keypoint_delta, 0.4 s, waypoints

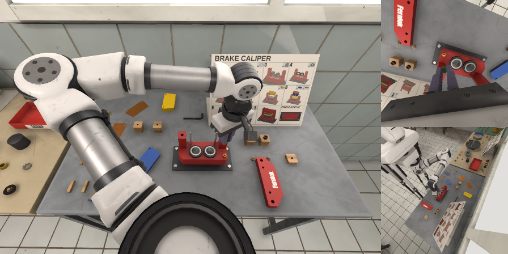R 115 453 306, 0 100 0, -87 0 -49, 12. Base. Head -3 52. Camera 605, 0 79 62, 100 0 0

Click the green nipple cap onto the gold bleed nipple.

R505548487491500492511500504 B500500500
